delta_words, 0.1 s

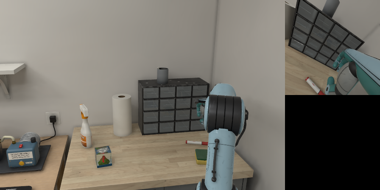R 308 525 1250, -7 97 21, -7 -22 97, 21, tips 20 29 128, 20 83 130, 8 52 88, -12 48 78, -25 46 71. Camera 671, 0 30 96, 100 0 0

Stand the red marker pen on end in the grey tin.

R right 19 down 37 near 5 tipnear 3 cw 8 tipleft 7 close 1t500500500i500500500m500500499r500500499l500500500
